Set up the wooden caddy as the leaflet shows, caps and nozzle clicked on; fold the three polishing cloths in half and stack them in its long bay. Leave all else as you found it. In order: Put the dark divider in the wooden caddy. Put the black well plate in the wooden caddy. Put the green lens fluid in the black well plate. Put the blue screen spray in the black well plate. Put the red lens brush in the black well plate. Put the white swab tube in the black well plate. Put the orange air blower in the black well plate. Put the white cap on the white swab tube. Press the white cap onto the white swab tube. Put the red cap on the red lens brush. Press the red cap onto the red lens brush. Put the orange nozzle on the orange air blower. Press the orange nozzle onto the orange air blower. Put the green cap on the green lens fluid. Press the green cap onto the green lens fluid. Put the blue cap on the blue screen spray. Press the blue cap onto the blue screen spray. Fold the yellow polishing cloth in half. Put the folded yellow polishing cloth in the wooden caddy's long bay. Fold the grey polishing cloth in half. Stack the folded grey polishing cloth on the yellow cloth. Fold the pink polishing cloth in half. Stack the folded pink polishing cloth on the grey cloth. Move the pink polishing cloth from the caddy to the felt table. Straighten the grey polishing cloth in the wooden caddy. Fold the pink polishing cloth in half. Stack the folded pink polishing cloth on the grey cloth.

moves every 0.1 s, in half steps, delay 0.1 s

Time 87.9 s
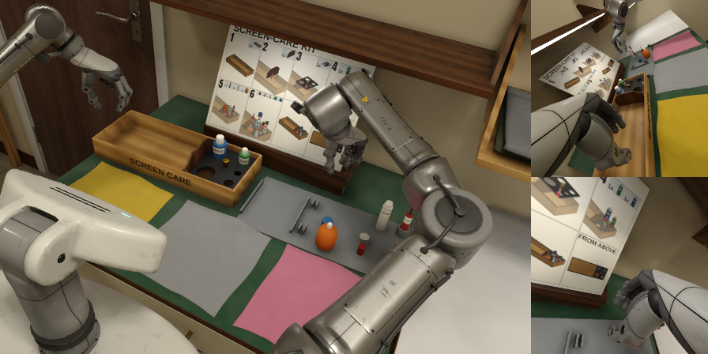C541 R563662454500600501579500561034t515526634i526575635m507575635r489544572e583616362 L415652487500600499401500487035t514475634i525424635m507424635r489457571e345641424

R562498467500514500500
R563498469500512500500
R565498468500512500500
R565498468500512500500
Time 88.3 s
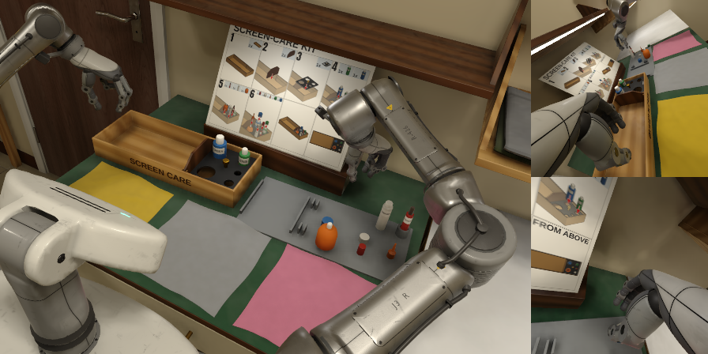C541 R577662447500600501585500552034t515526634i526575635m507575635r489544572e590616353 L415652487500600499401500487035t514475634i525424635m507424635r489457571e345641424

R563498469499512498500
R561500470499512498500
R562500467500512500500
R564500466500512500500
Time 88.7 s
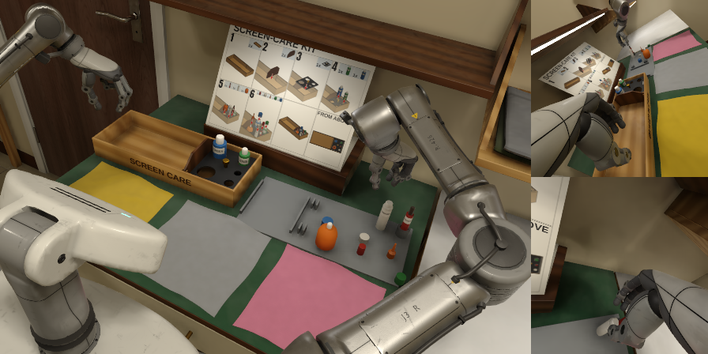C541 R590662441500600501589500545034t515526634i526575635m507575635r489544572e594617346 L415652487500600499401500487035t514475634i525424635m507424635r489457571e345641424

R565502468500512500500
R557510472500510500500
R548522476500506500500
R536538482
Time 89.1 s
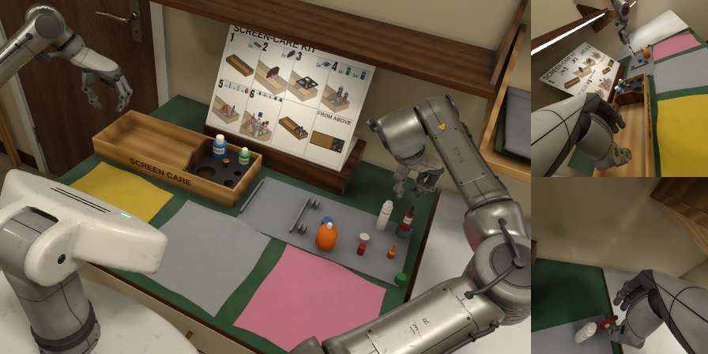C541 R603664436500600500592500538034t515526634i526575635m507575635r489544572e598618339 L415652487500600499401500487035t514475634i525424635m507424635r489457571e345641424

R525550488500502500500
R512554492
R505550496
R501540497
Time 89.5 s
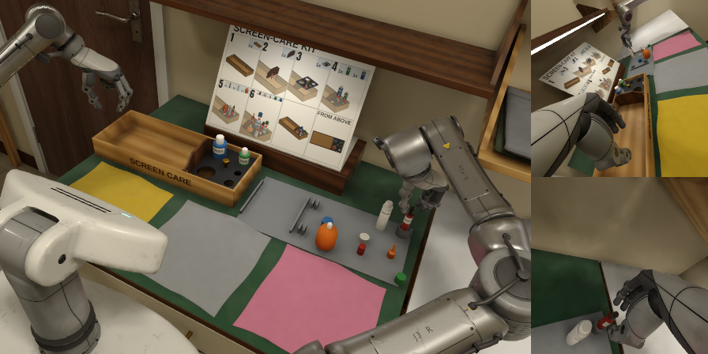C541 R606674434500600500593500538034t515526634i526575635m507575635r489544572e599622338 L415652487500600499401500487035t514475634i525424635m507424635r489457571e345641424

R499528498
R499514498
hold
hold
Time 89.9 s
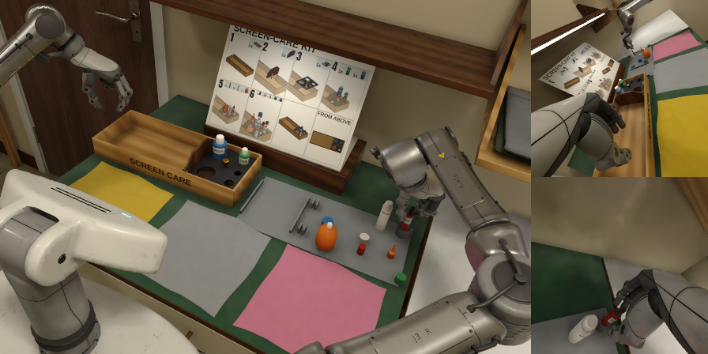C541 R606679434500600500593500538033t515526634i526576635m507575635r489544572e600624338 L415652487500600499401500487035t514475634i525424635m507424635r489457571e345641424

Rt500501501i500499501m500498500
Rt501504501i500496501m500495500
Rt501505500i500495500m500495500
Rt501506500i500493500m500495500
Rt501505500i500493500m500495500
Rt501504500i500494500m500495500
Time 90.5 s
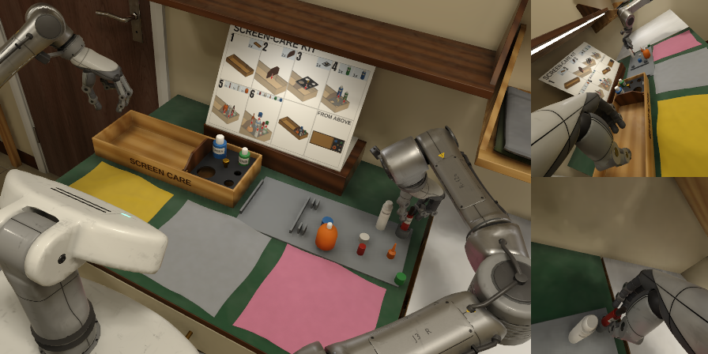C541 R606679434500600500593500538020t516532634i526568636m507568636r489544572e600624338 L415652487500600499401500487035t514475634i525424635m507424635r489457571e345641424

Rt501505500i500493500m500495500
Rt501505500i500493500m500494500
Rt500500499i500497500m500494500
Ri499499499m500494500
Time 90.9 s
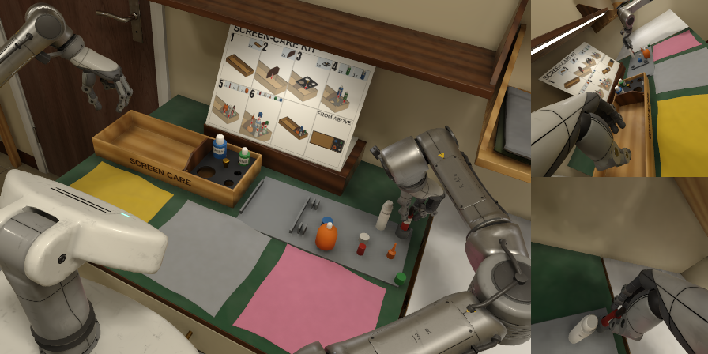C541 R606679434500600500593500538012t516534635i526563637m507562636r489544572e600624338 L415652487500600499401500487035t514475634i525424635m507424635r489457571e345641424

Rm500497500
Rt501508499i499494499m500499499r500500499
Rt501513498i499492498m500498498r500500497
Rt501513498i499492498
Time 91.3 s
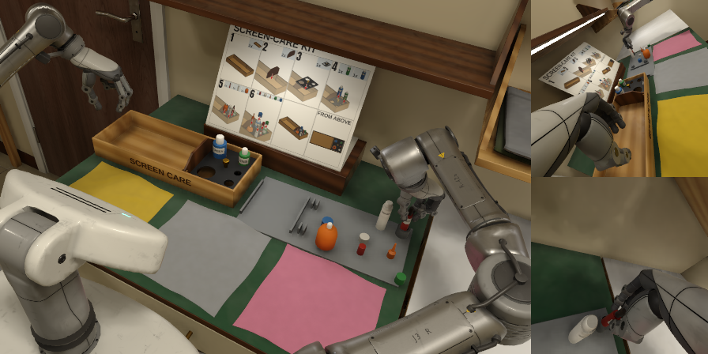C541 R606679434500600500593500538010t516535634i526562637m507560636r489544570e600624338 L415652487500600499401500487035t514475634i525424635m507424635r489457571e345641424

Rt501511497m500497498r500500497
Rt501511497i498492497r500500497
Rt501511497r500500497
Rt501511497i498491497r500500497
